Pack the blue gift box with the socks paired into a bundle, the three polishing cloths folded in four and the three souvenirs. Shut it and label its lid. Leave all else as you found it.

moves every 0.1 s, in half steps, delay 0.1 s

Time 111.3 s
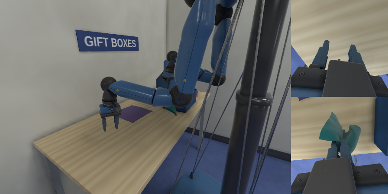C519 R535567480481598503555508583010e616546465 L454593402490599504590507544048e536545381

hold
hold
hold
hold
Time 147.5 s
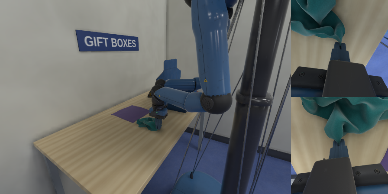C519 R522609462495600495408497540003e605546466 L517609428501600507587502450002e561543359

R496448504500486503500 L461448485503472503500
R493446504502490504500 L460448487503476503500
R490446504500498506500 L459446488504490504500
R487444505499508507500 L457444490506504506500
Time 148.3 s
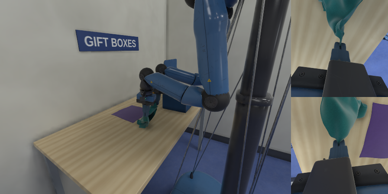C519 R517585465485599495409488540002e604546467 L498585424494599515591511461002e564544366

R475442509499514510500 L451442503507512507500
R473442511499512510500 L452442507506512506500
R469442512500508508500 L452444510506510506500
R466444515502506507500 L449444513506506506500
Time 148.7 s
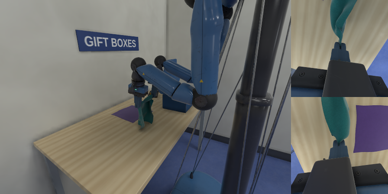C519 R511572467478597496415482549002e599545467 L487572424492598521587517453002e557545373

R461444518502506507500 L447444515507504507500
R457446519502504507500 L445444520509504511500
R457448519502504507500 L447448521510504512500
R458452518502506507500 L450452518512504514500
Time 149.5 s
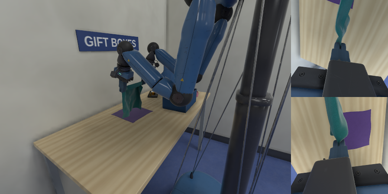C519 R495551474468595500421473555002e580541469 L467551431480592533580535451002e537545384

hold
hold
hold
hold
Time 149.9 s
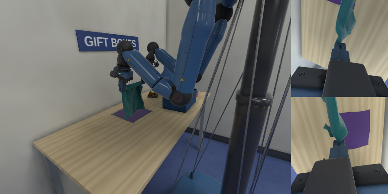C519 R495551474468595501421473555002e580540469 L467551432479592534580536451002e537545384

hold
hold
R500500500
hold
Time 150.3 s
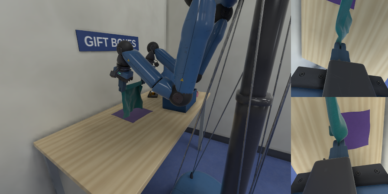C519 R495551474468595501421473554002e580540469 L467551432479592534580536451002e537545384

hold
hold
hold
hold
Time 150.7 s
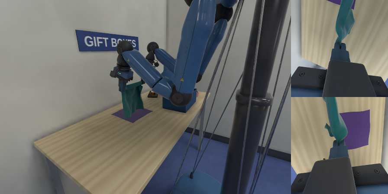C519 R495551474468595501421473554002e580540469 L467551432479592534580536451002e537545384

hold
hold
hold
hold
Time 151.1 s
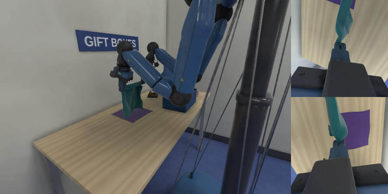C519 R495551474468595501421473554002e580540469 L467551432479592534580536451002e537545384

hold
hold
hold
hold
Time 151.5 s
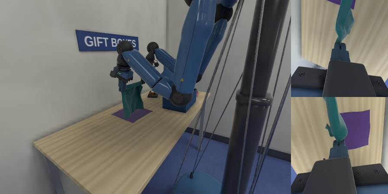C519 R495551474468595501421473554002e580540469 L467551432479592534580536451002e537545384

hold
hold
hold
hold
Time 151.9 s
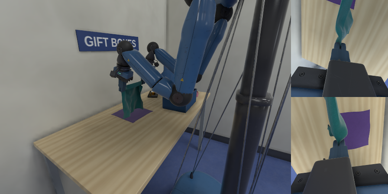C519 R495551474468595501421473554002e580540469 L467551432479592534580536451002e537545384

hold
hold
hold
hold
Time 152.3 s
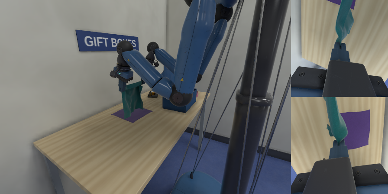C519 R495551474468595501421473554002e580540469 L467551432479592534580536451002e537545384

hold
hold
hold
hold
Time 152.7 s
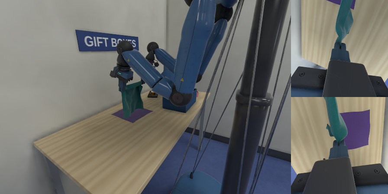C519 R495551474468595501421473554002e580540469 L467551432479592534580536451002e537545384

hold
hold
hold
R497504506506500497500 L494504500493500502500
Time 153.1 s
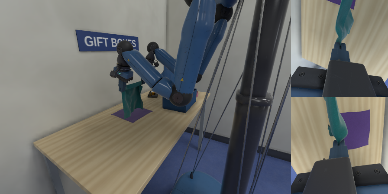C519 R495551474468595501421473554002e580540469 L467551432479592534580536451002e537545384

R492508512511502494500 L486510500487498505500
R488512513513502493500 L480512503485496505500
R489512514513502493500 L480512503483496503500
R492510514514504491500 L483512500485496505500
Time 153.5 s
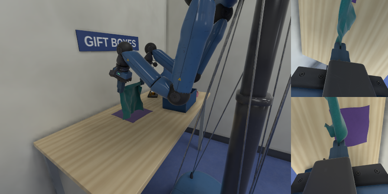C519 R493553477472596508420472553002e577540468 L464553432477594525580533449002e535544385

R495508511513504493500 L486508500487498505500
R497504506507502496500 L491502497492498503500
hold
hold
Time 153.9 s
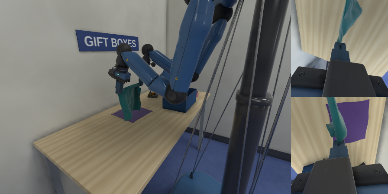C519 R492555478477596514420472553002e574538468 L462555432475595517580531448002e533544388

R504500504
hold
hold
hold
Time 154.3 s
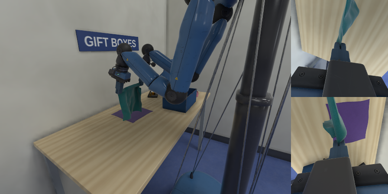C519 R492555478476596514420472553002e575538468 L462555432475595517580531448002e533544388

hold
hold
hold
hold
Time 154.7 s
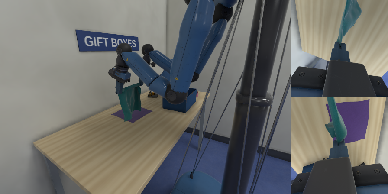C519 R492555478476596514420472553002e575538468 L462555432475595517580531448002e533544388

hold
hold
hold
hold
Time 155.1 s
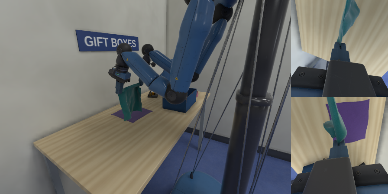C519 R492555478476596514420472553002e575538468 L462555432475595517580531448002e533544388

hold
hold
hold
hold
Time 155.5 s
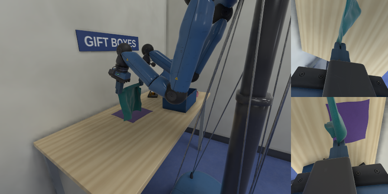C519 R492555478476596514420472553002e575538468 L462555432475595517580531448002e533544388

hold
hold
hold
hold
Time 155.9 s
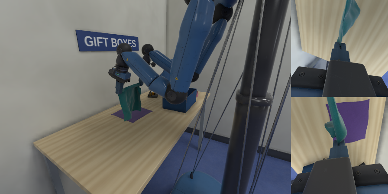C519 R492555478476596514420472553002e575538468 L462555432475595517580531448002e533544388

hold
hold
hold
hold
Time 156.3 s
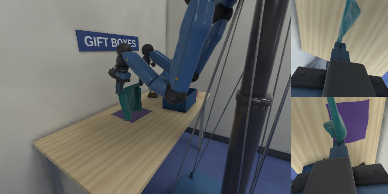C519 R492555478476596514420472553002e575538468 L462555432475595517580531448002e533544388

hold
hold
hold
hold
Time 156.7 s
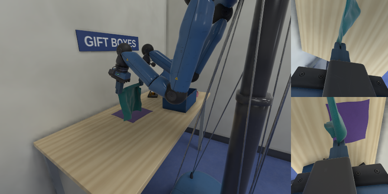C519 R492555478476596514420472553002e575538468 L462555432475595517580531448002e533544388

hold
hold
hold
R502502504513502495500 L499500499501500501500
R502502504522504494500 L499502499503500500500
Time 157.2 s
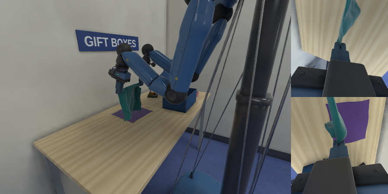C519 R492555478477596516420472552002e575538468 L462555433475595518580531448002e533544388

R501502501527504492500 L498502496506500500500
R501502499527506492500 L501502496507500498500
R501504499527506492500 L500502497504500498500
R500504500527506492500 L500502500504502498500
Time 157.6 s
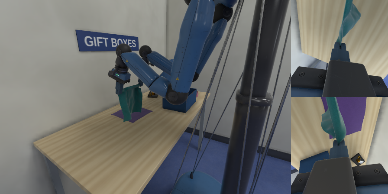C519 R491555478483592534420467549002e573538464 L462555433476595522580532449002e534544387

R500502500525506494500 L500500500507502498500
R501502499525506494500 L501500499507500498500
R501502499525506494500 L503502500506500500500
R499500499525506497500 L501502501506502500500
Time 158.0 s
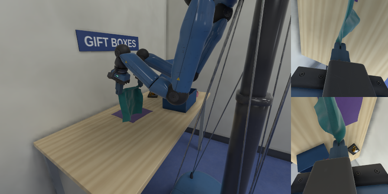C519 R491556478489586550420463546002e571536460 L462556433477594525580533450002e534544386

R499498499525506497500 L500500500507502498500
R501498501522506494500 L500500500506500497500
R503498500515504495500
hold
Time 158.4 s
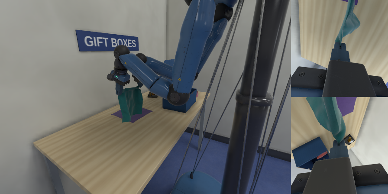C519 R491556478495575566420458542002e569535457 L462556433479593530580534451002e535544385

R500500500500500500500
hold
R501500501 L501498499501500501500
hold
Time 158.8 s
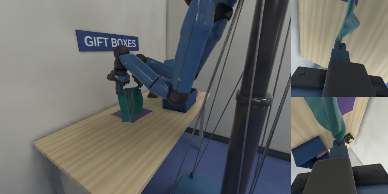C519 R491556478495575567420457542002e568535456 L462556433479593530580534451002e535544385

hold
hold
hold
hold
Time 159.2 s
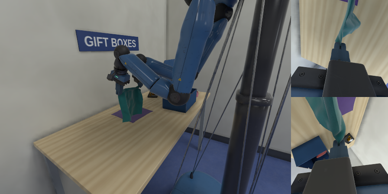C519 R491556478495575566420457542002e569535457 L462556433479593530580534451002e535544385

hold
hold
hold
hold
R492504509498500493500 L490504507
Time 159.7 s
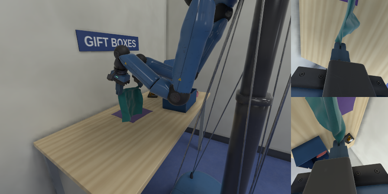C519 R491556478495575566420457542002e569535457 L462556433479593530580534451002e535544385

R482508516497500489500 L483508515
R481510517495498487500 L481510517
R486514514495498487500 L486512514
R503516506494500494500 L502514504497500500500
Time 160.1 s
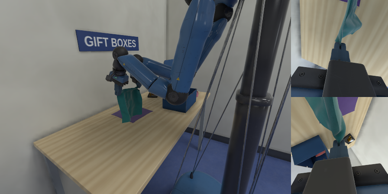C519 R488557480500576565417464543002e564533457 L459558436479593530580534451002e533544386

R520518494492500503500 L520518494494500497500
R538520483492500509500 L538520483494500497500
R549524478493500507500 L549522478494500497500
R555528477493500507500 L553528476494500497500
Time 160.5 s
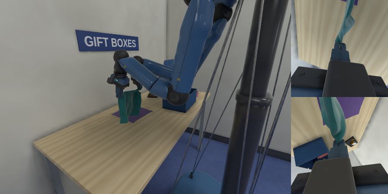C519 R492562479500580560417466544002e568535458 L463562435480594527581531450002e536545385

R552532477493500507500 L552532477494500497500
R549536480490500504500 L550536479494500494500
R550540482489500500500 L549538480494500494500
R552544483489500495500 L552542483493500496500
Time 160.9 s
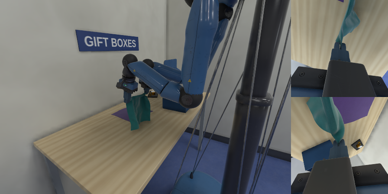C519 R502568475496583556419464546002e581541460 L473568430482596524581528449002e547546379

R555546483487500490500 L555546483493500496500
R558550483488500489500 L558550483493500496500
R558550483488500489500 L558552483493500496500
R558550483487500490500 L558550483493500496500
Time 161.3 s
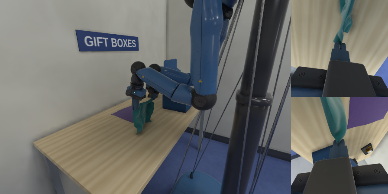C519 R515579470500588548417474549002e591544462 L486579426486597518582522448002e557545372

R558552483487500490500 L558550483494500497500
R559554482489502495500 L560554483496500496500
R560554480487500499500 L562554481496500496500
R565556479484500502500 L565556479494500497500
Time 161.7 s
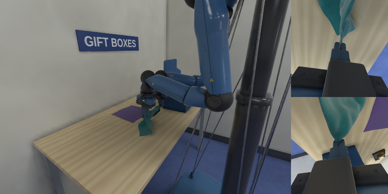C519 R528591466506592539416483551002e601545464 L499591422488598513583517447002e566543363

R567558479486500503500 L567558479494500497500
R567560479486500503500 L569558480496500496500
R565558479484500502500 L566558480496500496500
R560554480484500502500 L560554480496500496500
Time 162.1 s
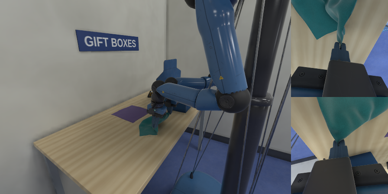C519 R540602462504595531416486552002e616546468 L511602418490599509583514446002e571539352

R555548483487500502500 L555548483496500496500
R545540485487500502500 L548542485494500494500
R535532486487500502500 L536532488
R521518492490500502500 L520516494497500497500
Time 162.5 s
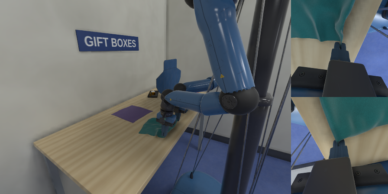C519 R554614458502598520416491554002e627544472 L526615413493600505584509446002e569537344

L507504498
hold
hold
hold
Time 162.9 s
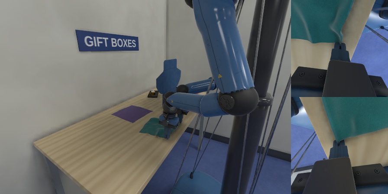C519 R557617457501599516416493554002e630543473 L528617413494600504584507446002e567536342

R500500500
R501500501500500500515 L500500500500500500516
R503500500 L501500499
R504500501500500500533 L503500497500500500534
R504500501 L501500496
R504494501497500500523 L498490496500500500528
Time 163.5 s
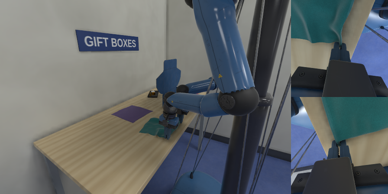C519 R557617457501599516416493554015e630543473 L528617412494600504584507446012e567536342

R503482503493500502500 L497470497
R500468506489500503503 L493456499500500500504
R497454506487500505500 L490454502
R497450506487500505503 L485466507499506499500
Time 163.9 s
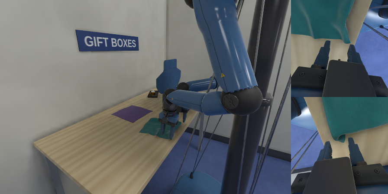C519 R558613457500599511416494554041e634543473 L528611412494600504584507446044e569535341

R496454507489500503500 L479486513499514499500
R493464510492500503500 L469502521497518497500
R490474513494500503500 L458510529497520497500
R489480517496500502500 L450510538499520499500
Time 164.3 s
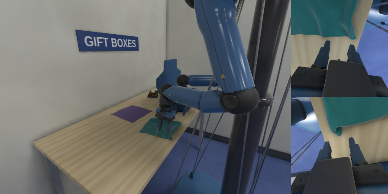C519 R557603459497600502416496555044e637542471 L523607414496600503579506439044e570538347

R486484523 L445512544499518499500
R484486526499500501500 L440512545497518497500
R481486526497500503500 L439512547497520497500
R482486524497500503500 L442512547497520500500
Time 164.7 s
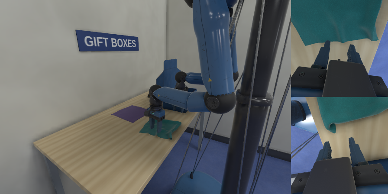C519 R554599464496600500416496555044e636542468 L511610424498600502569503428044e563543361

R484488523497500503500 L446512542497520500500
R485490522 L453510535499520499500
R486492517497500500500 L461508529499518499500
R492494512497500500500 L475504520499514499500
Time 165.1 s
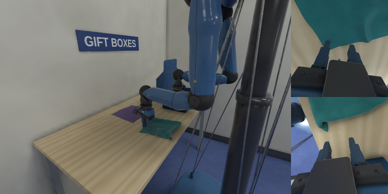C519 R550597469494600497416496555044e634543465 L499613433499600501557501418044e553546374

L489500509
L499500501500502500500
hold
hold
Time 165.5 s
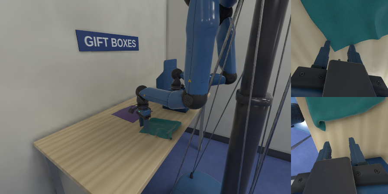C519 R549596471494600496416497555044e632543464 L496614436500600500551500414044e549546377

hold
L504510501
L509520503
L510524501
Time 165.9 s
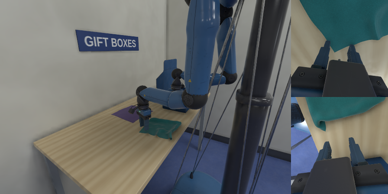C519 R549596471494600496416497555044e632543464 L496614436500600500551500414044e549546377

L508522500
L506516500
L500510500
L494506497
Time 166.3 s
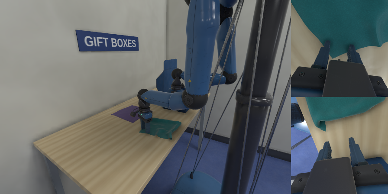C519 R549596471494600496416497555044e632543464 L498619436500600500551500414044e550546377

L489504495
L479502491
L470502485
L461504483
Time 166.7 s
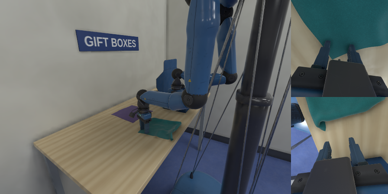C519 R549596471493600496416497555044e632543464 L496619435500600500551500414044e549546378

L456504480
L453502477
L451502476
L451504476
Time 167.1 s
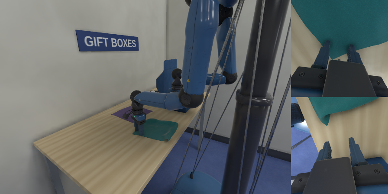C519 R549596471494600496416497555044e632543464 L487619431500600500551500414044e546546380

L451502476
L454502479
L459504483
L466504484
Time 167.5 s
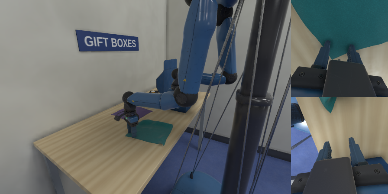C519 R549596471494600496416497555044e632543464 L477619427500600500551500414044e541545383

L474502487
L484502490
hold
hold
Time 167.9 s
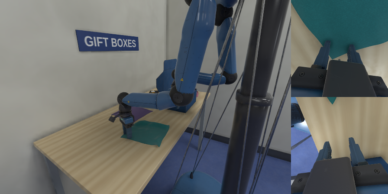C519 R549596471494600496416497555044e632543464 L471619424500600500551500414044e538545384

hold
R490502496500490500500 L500486500
R480502492501482499500 L500468500
R476502488503480497500 L500460500
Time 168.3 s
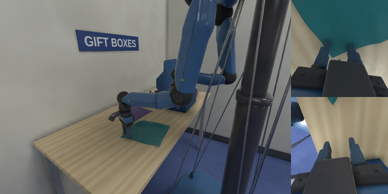C519 R548596470494600496414497551044e631543464 L470617424500600500551500414044e538545384

R476502488503482497500 L501462499500498500500
R476502488503480497500 L508472497500484500500
R474502486501480499500 L518480495500470500500
R471504487501480499500 L531486491500464500500
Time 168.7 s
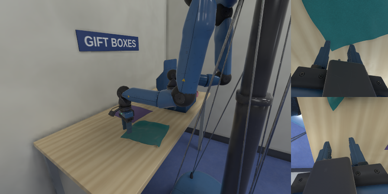C519 R542597467497600498407498537044e625545466 L472610424500600500558500419044e540545383

R471504487503482497500 L544488486500464500500
R471504487503482497500 L553488485500464500500
R470502488501480499500 L559490484500464500500
R469502487501480499500 L560492486500464500500
